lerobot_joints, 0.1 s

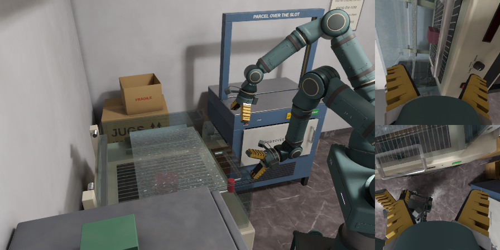R joints 2 27 0 106 -23 35 -13, 574 -205 1077, 23 11 -97, 45 -89 0, 87. L joints -47 76 -8 111 -103 80 81, 504 -39 937, 84 48 -25, -22 -13 -97, 87. Torso joints 176. Camera 516 889 1642, 23 -84 -49, -97 -25 -1
{"right_j1.pos": 1.5, "right_j2.pos": 26.9, "right_j3.pos": 0.0, "right_j4.pos": 106.2, "right_j5.pos": -22.6, "right_j6.pos": 34.8, "right_j7.pos": -13.3, "right_grip.pos": 100, "left_j1.pos": -47.4, "left_j2.pos": 75.7, "left_j3.pos": -7.9, "left_j4.pos": 111.1, "left_j5.pos": -103.5, "left_j6.pos": 79.8, "left_j7.pos": 81.0, "left_grip.pos": 100, "t1.pos": 175.6}

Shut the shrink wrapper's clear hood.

{"done": true}
